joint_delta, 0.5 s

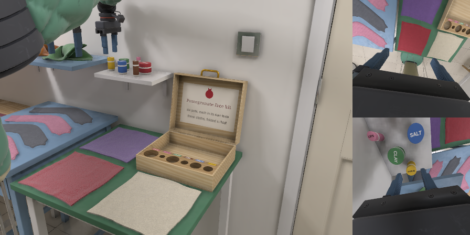R joints 107 -6 -116 59 -61 76 -33, 890 248 1138, 0 0 -100, -100 -1 0, 49. L joints 96 51 -86 132 -83 94 -98, 565 158 1184, 1 0 -100, 1 -100 0, 110. Torso joints 769. Base. Camera -117 -612 1337, 82 44 -37, 47 -88 1

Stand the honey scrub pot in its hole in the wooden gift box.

R493499497500495494502501 B500500500
